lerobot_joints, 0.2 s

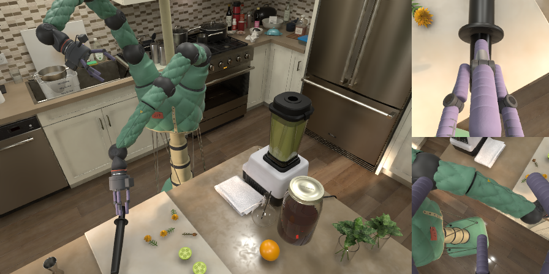R joints 4 2 19 90 38 73 59, 491 -100 571, 4 83 -55, 96 11 24, 102. L joints -16 72 47 17 -85 37 123, 771 -26 91, 67 20 -71, 58 -74 34, 29. Torso joints 477. Camera 1417 451 1013, -78 -14 -61, -16 99 -2
{"right_j1.pos": 4.0, "right_j2.pos": 2.0, "right_j3.pos": 18.9, "right_j4.pos": 89.7, "right_j5.pos": 38.2, "right_j6.pos": 73.3, "right_j7.pos": 58.6, "right_grip.pos": 100, "left_j1.pos": -16.3, "left_j2.pos": 71.6, "left_j3.pos": 46.5, "left_j4.pos": 16.6, "left_j5.pos": -84.6, "left_j6.pos": 37.1, "left_j7.pos": 122.6, "left_grip.pos": 28, "t1.pos": 477.4}

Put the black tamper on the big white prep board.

{"right_j1.pos": 4.0, "right_j2.pos": 2.0, "right_j3.pos": 18.8, "right_j4.pos": 89.7, "right_j5.pos": 38.2, "right_j6.pos": 73.4, "right_j7.pos": 58.7, "right_grip.pos": 100, "left_j1.pos": -15.4, "left_j2.pos": 78.8, "left_j3.pos": 41.3, "left_j4.pos": 15.7, "left_j5.pos": -87.3, "left_j6.pos": 36.2, "left_j7.pos": 125.6, "left_grip.pos": 0, "t1.pos": 476.9}
